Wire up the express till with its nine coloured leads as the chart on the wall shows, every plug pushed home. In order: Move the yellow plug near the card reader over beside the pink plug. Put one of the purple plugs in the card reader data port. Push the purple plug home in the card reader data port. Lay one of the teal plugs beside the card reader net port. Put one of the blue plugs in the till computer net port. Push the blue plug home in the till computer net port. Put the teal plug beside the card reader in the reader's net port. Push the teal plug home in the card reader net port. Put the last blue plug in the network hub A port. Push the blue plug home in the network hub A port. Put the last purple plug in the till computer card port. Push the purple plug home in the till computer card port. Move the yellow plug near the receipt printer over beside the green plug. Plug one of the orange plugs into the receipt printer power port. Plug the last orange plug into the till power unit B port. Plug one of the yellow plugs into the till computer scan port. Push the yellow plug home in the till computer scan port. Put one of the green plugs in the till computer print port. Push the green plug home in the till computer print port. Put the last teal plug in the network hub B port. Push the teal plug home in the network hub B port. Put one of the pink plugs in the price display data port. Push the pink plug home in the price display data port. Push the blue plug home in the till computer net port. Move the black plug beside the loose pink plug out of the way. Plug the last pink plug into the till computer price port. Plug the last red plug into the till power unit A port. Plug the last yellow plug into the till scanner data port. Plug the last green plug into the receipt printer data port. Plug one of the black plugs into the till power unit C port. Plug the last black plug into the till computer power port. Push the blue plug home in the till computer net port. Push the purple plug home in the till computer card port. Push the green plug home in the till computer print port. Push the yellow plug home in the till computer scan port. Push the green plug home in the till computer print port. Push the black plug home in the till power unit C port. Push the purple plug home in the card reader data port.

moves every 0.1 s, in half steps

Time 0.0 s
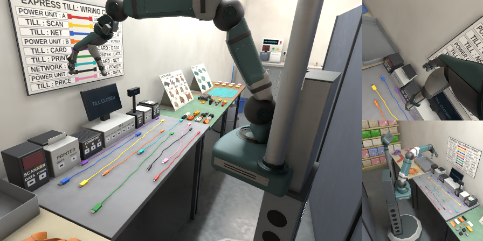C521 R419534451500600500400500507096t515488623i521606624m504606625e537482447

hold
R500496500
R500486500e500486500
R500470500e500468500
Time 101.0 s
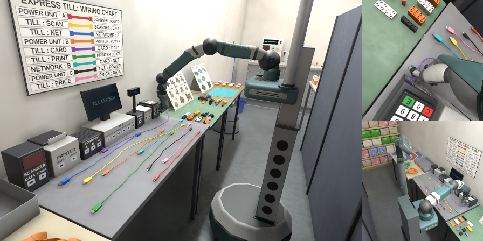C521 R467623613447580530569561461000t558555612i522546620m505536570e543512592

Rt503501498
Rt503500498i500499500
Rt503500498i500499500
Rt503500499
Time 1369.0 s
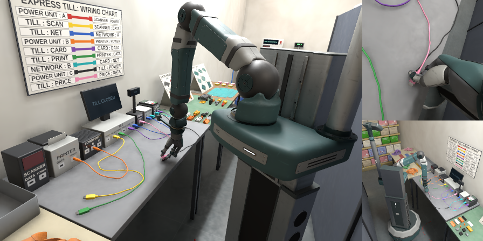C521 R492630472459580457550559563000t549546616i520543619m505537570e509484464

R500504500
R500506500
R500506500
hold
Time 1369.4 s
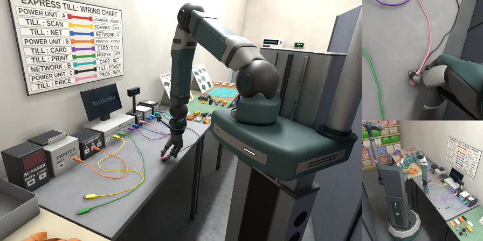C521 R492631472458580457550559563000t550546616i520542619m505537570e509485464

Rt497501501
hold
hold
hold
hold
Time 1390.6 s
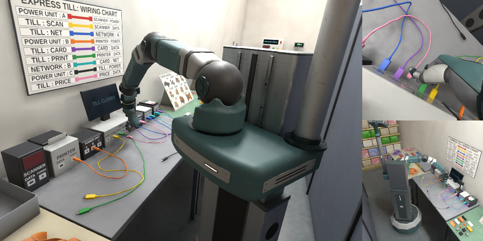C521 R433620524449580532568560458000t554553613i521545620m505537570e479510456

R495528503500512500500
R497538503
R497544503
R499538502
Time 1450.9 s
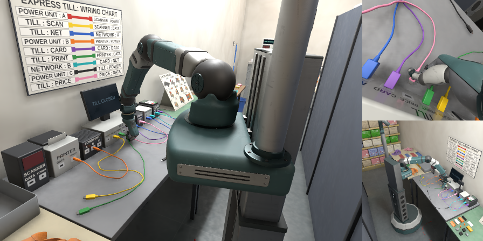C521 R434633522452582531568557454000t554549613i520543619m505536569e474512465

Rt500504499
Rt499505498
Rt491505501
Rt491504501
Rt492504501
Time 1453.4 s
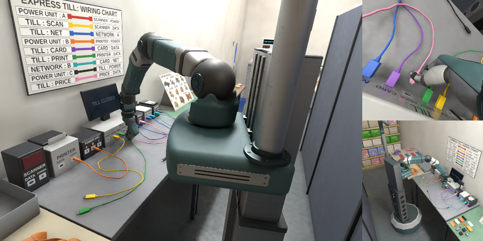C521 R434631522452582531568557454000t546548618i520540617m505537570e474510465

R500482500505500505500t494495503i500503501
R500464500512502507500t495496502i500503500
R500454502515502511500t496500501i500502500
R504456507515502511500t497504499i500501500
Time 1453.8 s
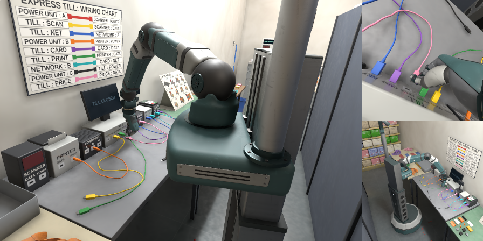C521 R434624523447576538564565458000t539544621i520544618m505537570e475502463

R507468521515502511500t497506498i500499500
R512480530515502511500t497507498i500499500
R516492537515502509500t497506498
R516500537512502507500
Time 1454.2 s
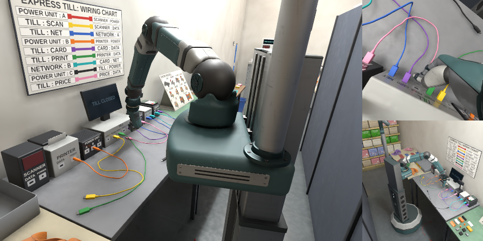C521 R436620530443568547558573465000t535551618i520544618m505537570e479497463

R511510528507502504500t498502499
R506518515
R503514505502500501500t499501500
Rt500501500
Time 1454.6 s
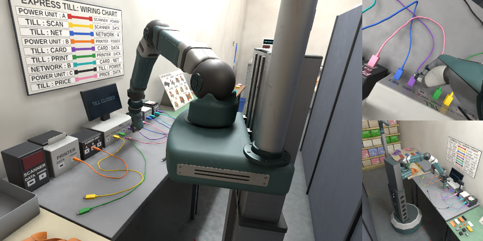C521 R437622533442565549557575467000t535552618i520544618m505537570e480500465

hold
hold
R508480498t498501500
R517458494
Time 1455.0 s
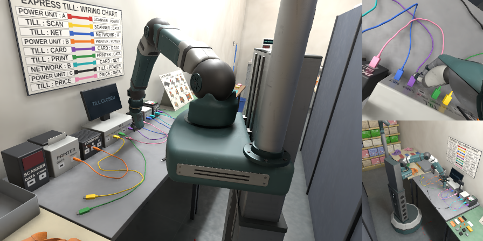C521 R439619533442565549557575467000t535552618i520544618m505537570e480498465

R524444490500500498500
R530440486500498498500
R539442484501492496500
R547446482503484495500
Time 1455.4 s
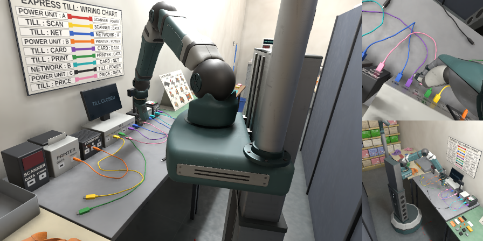C521 R446607530441566547559575470000t534552618i520544618m505537570e485486461

R555448480502476493500
R558450475504470491500
R550456469506462490500
R536464462506452490500
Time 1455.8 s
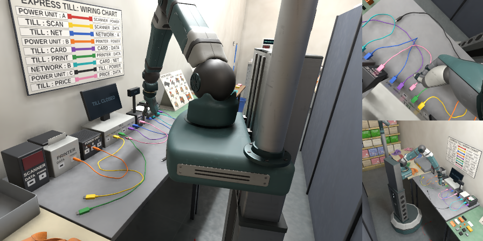C521 R457597523435568534569571489000t534552618i520544618m505537570e493473456

R516474455507442488500
R496484450507434488500
R485486440509424485500
R479486433511416485500
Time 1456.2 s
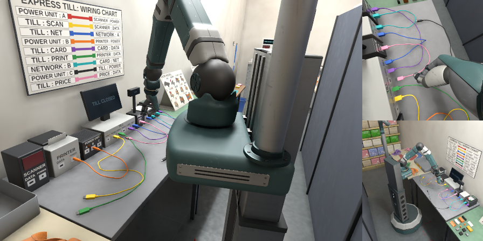C521 R456593510433574504571563531000t534552618i520544618m505537570e495466451

R476484428513410484500
R473484426513410484500
R471486427512410483500
R471486427513410484500
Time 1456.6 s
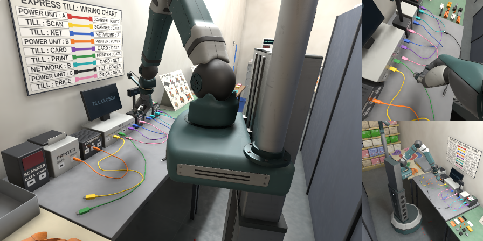C521 R451590493451582471541551575000t534552618i520544618m505537570e494461443

R469484425513410484500
R468484421513410484500
R467486419515410486500
R467486418515410486500
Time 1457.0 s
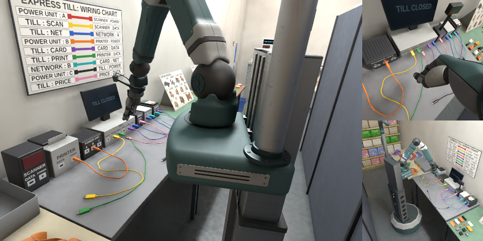C521 R447588477486590459489540591000t534552618i520544618m505537570e492457435

R468484415515410486500
R468484415516412488500
R468486415516412490500
R469486411516410490500
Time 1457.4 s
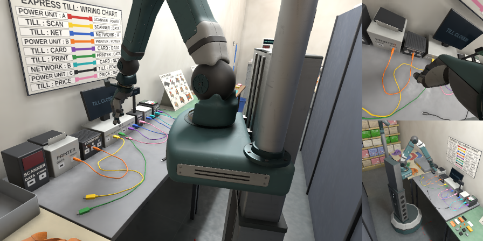C521 R442584460519594472436533570000t534552618i520544618m505537570e491453426

R469486411516410490500
R471486410516412490500
R473488408516412492500
R475486407519412493500
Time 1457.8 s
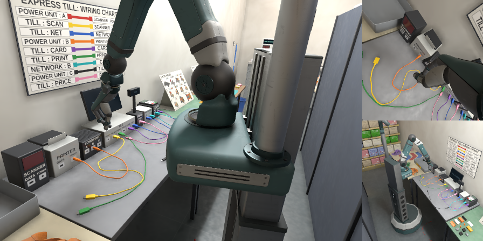C521 R437582443534594504408533520000t534552618i520544618m505537570e490450416

R478488411517416496500
R479488417517422496500
R483492432514438497500
R488494451510456498500
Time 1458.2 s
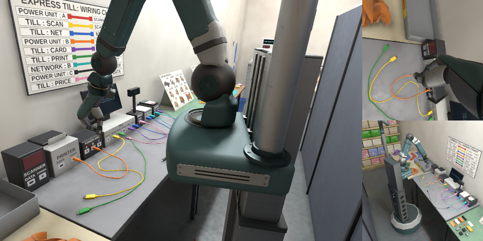C521 R433579429527591532410536476000t534552618i520544618m505537570e491448408

R493498471504478499500
hold
R499500496500500500500
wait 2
Rt494479506i500520507m501506503
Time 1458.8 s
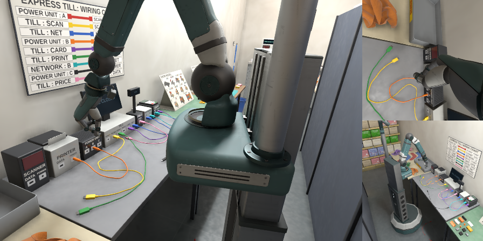C521 R433579427525590535412536471000t534552618i520544618m505537570e492448406

Rt485439506i498555508
Rt487446506i497552507
Rt487461500i496536500m500503502
Rt492480496i496516497
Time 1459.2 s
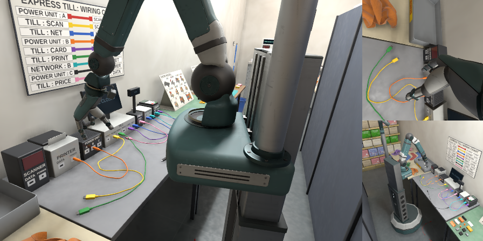C521 R433579427526590534411536471055t520499626i518596627m506543573e491448406

Ri498510497
hold
hold
hold
hold
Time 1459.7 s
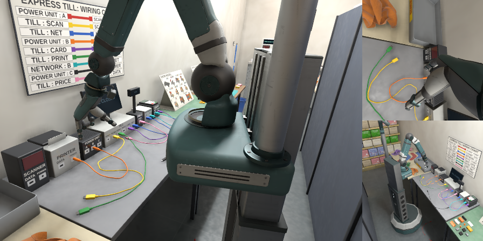C521 R433579427526590534411536471072t515488623i515606624m506544574e491448406

B499500504
B496500511
B493500520
B490500529
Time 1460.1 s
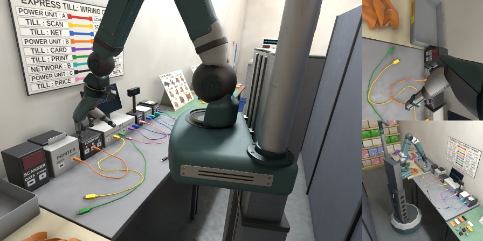C521 R433579425525590535412536469072t515488623i515606624m506544574e493448405

R501500498 B488500537
R500500498 B485499544
B483499551
B481499557
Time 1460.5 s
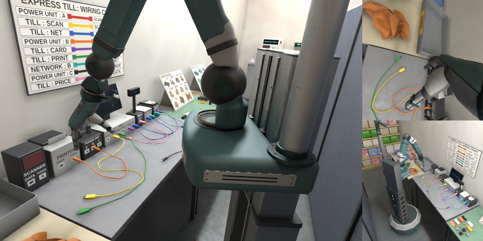C521 R436579409520590538417536457072t515488623i515606624m506544574e498448398

B479499562
B477499568
R502500500500498500500 B475498573
B474498577
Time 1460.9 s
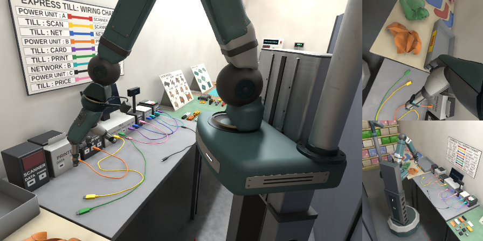C521 R445579388512590541428536441072t515488623i515606624m506544574e508448390

B473498579
B473498580
B472498583
R500498498 B472498583
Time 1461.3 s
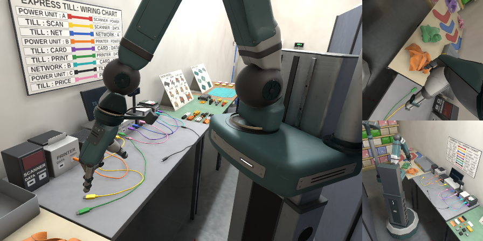C521 R461579365501590543444536425072t515488623i515606624m506544574e521448382

B472498583
R500500500 B472498582
B472498580
B474498578
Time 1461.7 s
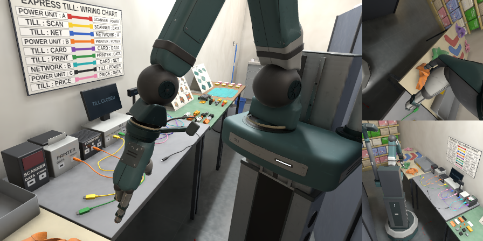C521 R483579347491590542464536414072t515488623i515606624m506544574e537448378

B475498574
B476498570
B478498564
B480498559
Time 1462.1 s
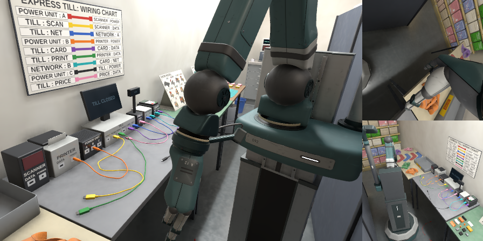C521 R505579336482590539484536408072t515488623i515606624m506544574e551448378

B482498552
R498500500 B484499545
B487499538
B490499531
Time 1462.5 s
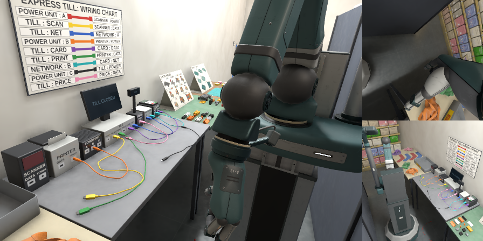C521 R520579332476590536497536407072t515488623i515606624m506544574e560448379

B492499524
B495499516
R498500500500502500500
R498500500 B498499502
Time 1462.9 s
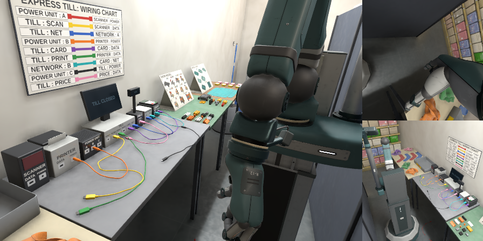C521 R526579331475590535501536407072t515488623i515606624m506544574e563448380

B494499501
B490499501
R503498503500500500500 B485499500
B480499499
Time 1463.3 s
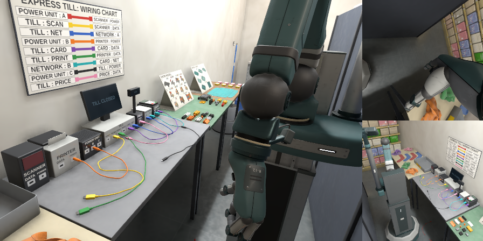C521 R528579334475590535501536407072t515488623i515606624m506544574e565448384

B475499497
B471499496
B467500496
B463500495
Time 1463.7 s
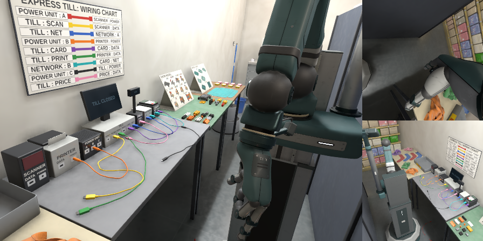C521 R534579344475590535502536407072t515488623i515606624m506544574e571448394

B459500496
B454500497
B451500497
B447500498
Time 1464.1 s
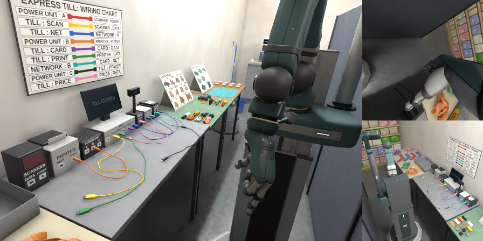C521 R543579361475590535502536407072t515488623i515606624m506544574e579448412

B444501498
B441501499
B438501500
R500500500 B435501502
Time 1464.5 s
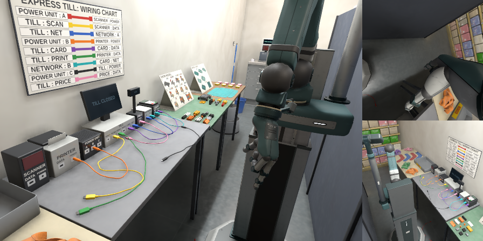C521 R554579384475590535503536407072t515488623i515606624m506544574e590448435

B433501502
B431501503
B429500504
B427500505
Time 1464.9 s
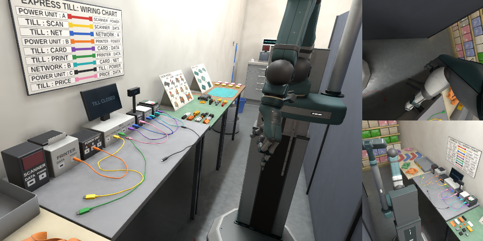C521 R567579411474590534503536407072t515488623i515606624m506544574e603448461

B426500504
B425500503
B425500504
B424500504
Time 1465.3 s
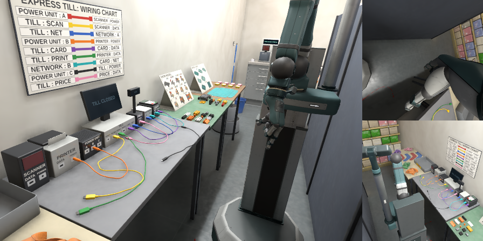C521 R581579439474590534504536407072t515488623i515606624m506544574e617448491

B424500504
B424500504
B425500504
B426500504
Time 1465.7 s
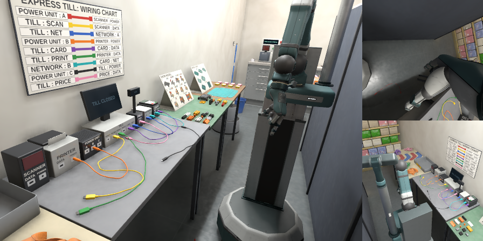C521 R594579465474590534505536407072t515488623i515606624m506544574e631448520

B427500504
B428500504
B430500503
B431500503
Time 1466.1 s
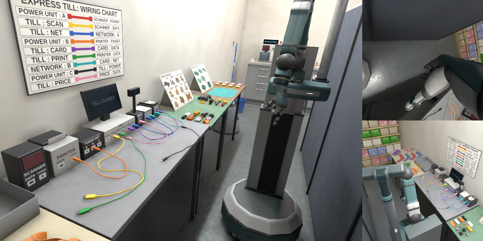C521 R609579497473590534506536407072t515488623i515606624m506544574e643448549

B434500503
B436500503
B439500503
B442500503
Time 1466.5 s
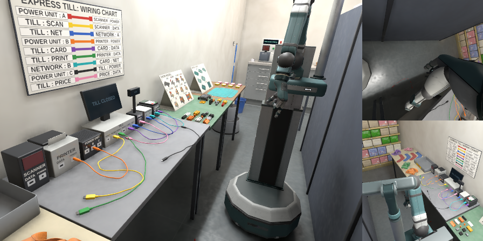C521 R620579522473590533507536407072t515488623i515606624m506544574e655448574

B445500503
B449500503
B452500503
B456500502
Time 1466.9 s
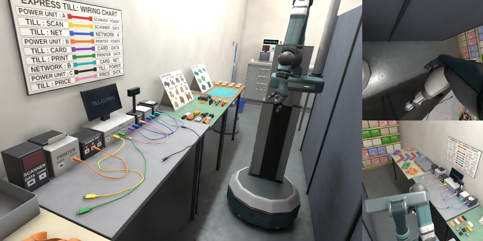C521 R630579542473590533508536407072t515488623i515606624m506544574e664448595

B460500502
B464500502
B469500502
B473500501
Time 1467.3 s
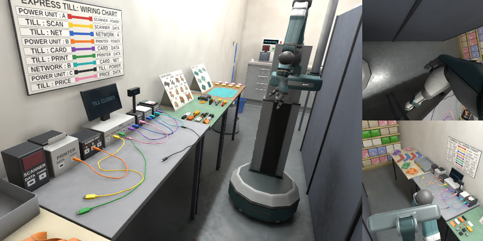C521 R636579557473590533508536407072t515488623i515606624m506544574e670448609

B477500501
B482500501
B487500500
B491500500
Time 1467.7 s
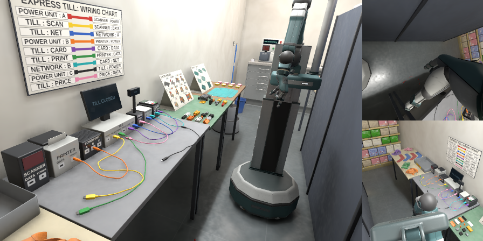C521 R639579564472590533508536407072t515488623i515606624m506544574e673448617

hold
hold
hold
hold
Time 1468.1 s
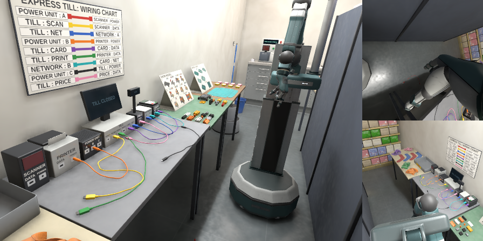C521 R640579565472590533508536407072t515488623i515606624m506544574e673448618

hold
hold
B500500495
B500500485
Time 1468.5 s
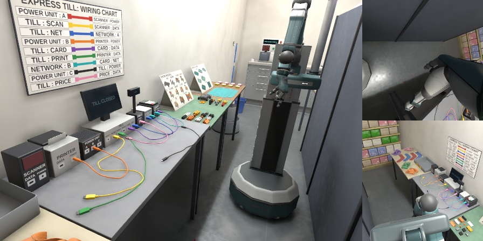C521 R640579565472590533508536407072t515488623i515606624m506544574e673448618

B500500472
R498500500 B500500460
R498500500 B500500449
B500500439
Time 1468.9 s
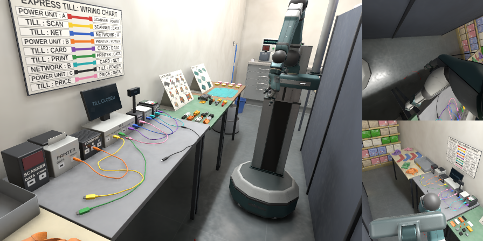C521 R631579571476590535500536407072t515488623i515606624m506544574e668448620

B500500432
B500500427
R499500502 B500500424
B500500422
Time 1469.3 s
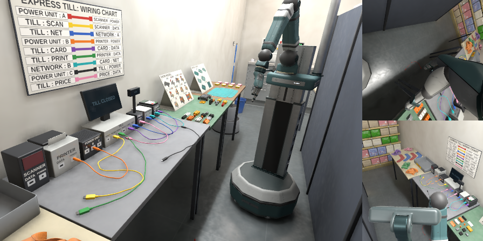C521 R612579588485590540478536410072t515488623i515606624m506544574e661448627

B500500424
R500500500 B500500427
B500500433
B500500440
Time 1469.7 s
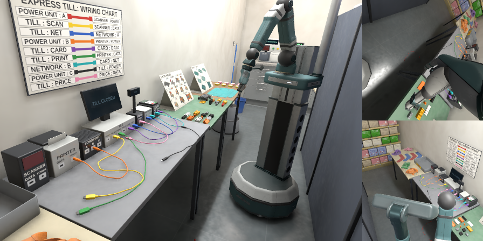C521 R598579608494590543459536417072t515488623i515606624m506544574e654448635

R500500500 B500500449
B500500460
B500500471
B500500484
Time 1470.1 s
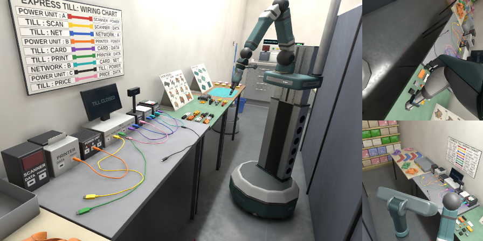C521 R592579621499590543448536423072t515488623i515606624m506544574e651448641

R501500498 B502500495
B510500501
B521500501
B533500501
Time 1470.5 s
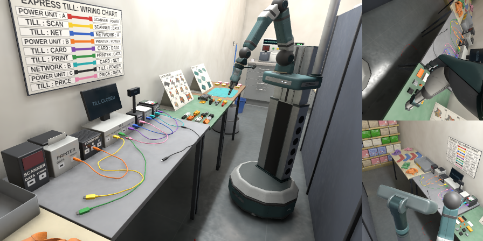C521 R589579620499590543448536423072t515488623i515606624m506544574e648448639

B544500500
B553500500
B559500500
B564500500
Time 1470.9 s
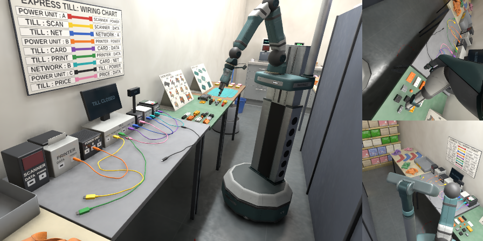C521 R573579611499590543448536423072t515488623i515606624m506544574e629448629

B565500500
B565500500
B563500500
B558500500
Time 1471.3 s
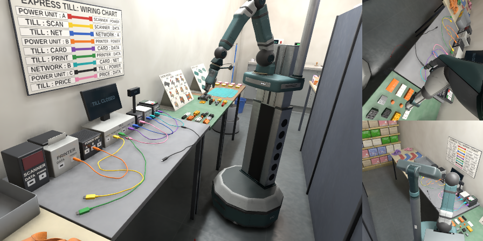C521 R545579595500590543448536423072t515488623i515606624m506544574e604448615

B551500500
B543500500
B533500500
B521500500
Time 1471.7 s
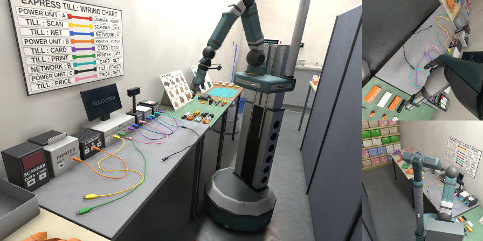C521 R528579586500590543448537423072t515488623i515606624m506544574e587448606

hold
hold
hold
hold
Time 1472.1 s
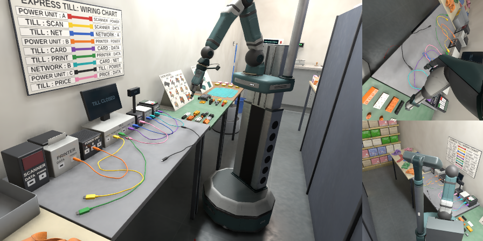C521 R527579585499590543448536423072t515488623i515606624m506544574e586448605

R498500499
hold
hold
hold
